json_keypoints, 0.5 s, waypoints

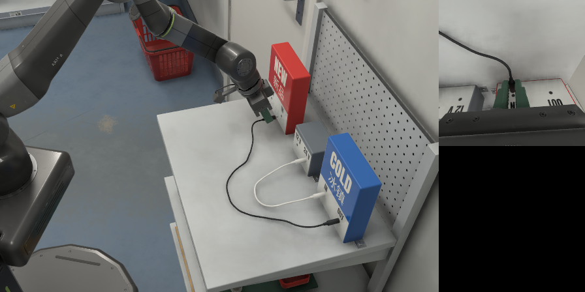R 419 -596 850, 19 -37 -91, 89 46 0, 11. Base. Camera -617 -669 1790, 68 14 -72, 20 -98 0
{"arm": {"points": [395.7, -551.0, 958.8, 404.9, -602.8, 849.8, 432.1, -588.8, 849.8]}, "base": [0.0, 0.0, 0.000]}

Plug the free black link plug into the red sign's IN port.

{"arm": {"points": [403.7, -567.2, 958.9, 417.5, -616.6, 850.0, 435.6, -607.4, 849.9]}, "base": [0.1, -0.2, 0.000]}
